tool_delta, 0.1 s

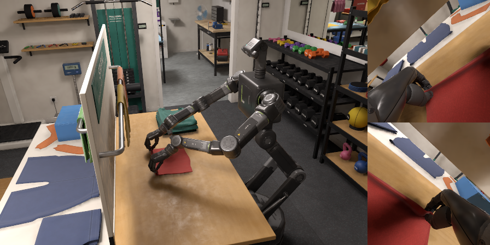R -248 1006 1662, -20 98 -4, -96 -21 -20, 0, tips 11 41 123, 20 55 125, 4 57 125, -12 51 120, -27 51 109. L -200 1005 1432, -21 98 -4, 96 21 20, 2, tips 12 -41 123, 16 -58 126, 4 -57 125, -12 -52 120, -28 -53 109. Base. Camera 1837, -2 44 90, 100 3 0

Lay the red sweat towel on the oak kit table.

R499500501502500500500t508531484i500481491m501490495r500500500l500500500 L500500501498500500498t507469484i503521491m501509496r500500500l500500500 B500500500
